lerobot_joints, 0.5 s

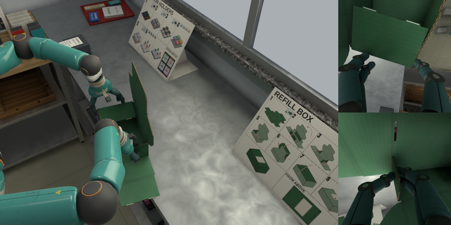R joints 114 60 -93 107 69 -60 1, 584 -111 50, 41 10 -90, 14 97 18, 0, tips 0 -5 143, 12 8 147, -12 8 147. L joints 109 52 -72 90 83 -92 61, 581 129 99, 15 9 -98, -99 4 -14, 93, tips 0 52 150, 12 -64 149, -12 -53 151. Torso joints 388. Base. Camera 333 -738 948, 37 59 -72, 84 -54 0
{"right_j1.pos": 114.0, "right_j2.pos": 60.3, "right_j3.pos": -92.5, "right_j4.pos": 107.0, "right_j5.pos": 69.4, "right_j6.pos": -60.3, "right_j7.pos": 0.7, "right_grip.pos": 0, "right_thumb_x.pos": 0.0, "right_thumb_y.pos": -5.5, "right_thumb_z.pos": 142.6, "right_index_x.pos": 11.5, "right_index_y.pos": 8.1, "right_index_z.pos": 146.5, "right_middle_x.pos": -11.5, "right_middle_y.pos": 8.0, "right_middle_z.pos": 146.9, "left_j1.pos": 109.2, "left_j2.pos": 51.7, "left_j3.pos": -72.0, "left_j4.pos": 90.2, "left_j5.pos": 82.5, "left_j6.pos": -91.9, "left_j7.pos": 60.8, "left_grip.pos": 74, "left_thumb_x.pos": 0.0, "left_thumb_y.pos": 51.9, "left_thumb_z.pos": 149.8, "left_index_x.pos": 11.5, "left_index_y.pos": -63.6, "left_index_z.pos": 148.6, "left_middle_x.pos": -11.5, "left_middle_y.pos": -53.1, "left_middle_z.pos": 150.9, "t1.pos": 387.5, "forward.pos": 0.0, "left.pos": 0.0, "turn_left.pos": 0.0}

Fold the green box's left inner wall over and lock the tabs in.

{"right_j1.pos": 113.8, "right_j2.pos": 60.1, "right_j3.pos": -92.7, "right_j4.pos": 106.4, "right_j5.pos": 70.0, "right_j6.pos": -60.2, "right_j7.pos": 0.2, "right_grip.pos": 0, "right_thumb_x.pos": 0.0, "right_thumb_y.pos": 11.8, "right_thumb_z.pos": 133.3, "right_index_x.pos": 11.5, "right_index_y.pos": -9.7, "right_index_z.pos": 137.7, "right_middle_x.pos": -11.5, "right_middle_y.pos": -11.7, "right_middle_z.pos": 137.2, "left_j1.pos": 109.1, "left_j2.pos": 50.9, "left_j3.pos": -72.1, "left_j4.pos": 88.8, "left_j5.pos": 82.7, "left_j6.pos": -91.8, "left_j7.pos": 59.9, "left_grip.pos": 56, "left_thumb_x.pos": 0.0, "left_thumb_y.pos": 46.0, "left_thumb_z.pos": 147.0, "left_index_x.pos": 11.5, "left_index_y.pos": -49.0, "left_index_z.pos": 148.3, "left_middle_x.pos": -11.5, "left_middle_y.pos": -48.8, "left_middle_z.pos": 148.6, "t1.pos": 387.2, "forward.pos": 0.0, "left.pos": 0.0, "turn_left.pos": 0.0}
